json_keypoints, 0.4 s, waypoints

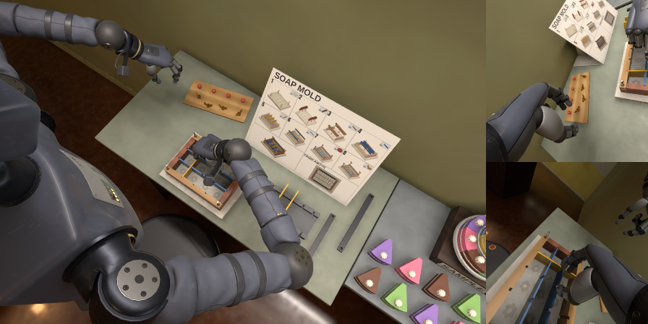R 373 31 108, -3 4 -100, -22 97 5, 32, tips 15 23 124, 24 70 126, 7 70 125, -10 41 61, -22 40 56. L 441 301 202, 0 0 -100, -87 50 0, 37, tips 15 -21 125, 23 -72 126, 6 -73 125, -10 -40 66, -21 -39 60. Base. Camera 200 -334 1054, 25 28 -93, 75 -66 1
{"right": {"points": [376.4, 25.3, 228.1, 378.4, 5.4, 107.0, 367.1, 55.8, 109.6], "thumb": [14.6, 23.3, 124.2], "index": [24.0, 70.0, 125.7], "middle": [6.6, 70.1, 125.5], "ring": [-10.2, 41.0, 61.3], "little": [-21.9, 39.6, 55.5]}, "left": {"points": [440.1, 301.3, 321.9, 416.1, 315.4, 201.8, 465.0, 287.1, 202.0], "thumb": [15.2, -20.8, 124.9], "index": [23.5, -72.1, 125.7], "middle": [6.2, -72.6, 125.4], "ring": [-9.5, -39.9, 66.2], "little": [-20.9, -39.4, 59.7]}, "base": [0.0, 0.0, 0.000]}

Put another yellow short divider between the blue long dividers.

{"right": {"points": [430.2, -104.8, 230.7, 434.9, -127.9, 110.1, 422.7, -76.5, 111.4], "thumb": [14.7, 23.2, 124.3], "index": [24.0, 70.5, 125.7], "middle": [6.6, 70.6, 125.4], "ring": [-10.2, 40.7, 65.6], "little": [-20.9, 38.6, 59.5]}, "left": {"points": [440.2, 300.3, 322.2, 416.2, 314.5, 202.1, 465.1, 286.2, 202.3], "thumb": [15.4, -21.0, 124.9], "index": [23.4, -72.0, 125.7], "little": [-21.5, -39.4, 59.0]}}
